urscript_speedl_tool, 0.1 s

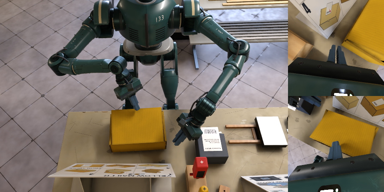R -72 938 642, 32 86 -41, -80 0 -61, 0. L 97 999 502, -50 82 -28, -39 7 92, 6. Base. Camera 1090, -3 80 60, 100 4 0

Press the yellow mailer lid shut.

speedl(in_tool([-0.058, -0.009, 0.089, 0.05, -0.03, -0.02]), a=5) # right
rq_move(255) # right
speedl(in_tool([-0.086, 0.030, -0.114, 0.44, -0.29, 0.49]), a=5) # left
rq_move(227) # left
set_base([0.000, 0.000, 0.00])
